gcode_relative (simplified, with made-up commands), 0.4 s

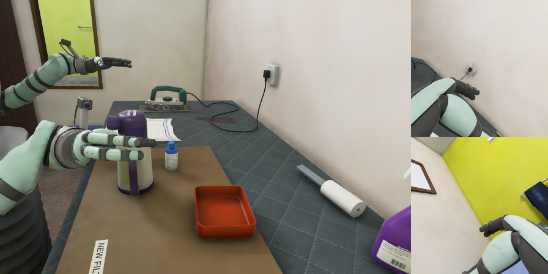R 362 -408 254, 87 -50 1, -47 -81 36, 81, tips 13 -10 103, 18 89 104, 3 90 105. L 459 175 288, 36 -93 -1, -93 -36 -4, 81, tips 13 10 103, 18 -89 104, 3 -89 105. Base. Camera 270 -712 398, 49 78 -38, 86 -51 5

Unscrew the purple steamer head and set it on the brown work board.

T1 G91 G1 X1.6 Y1.4 Z-0.1
T2 G91 G1 X1.7 Y1.5 Z-0.5 A-0.1 B0.1 C0.0 S80.6
M100 (base) -7.4 -4.5 -1.6
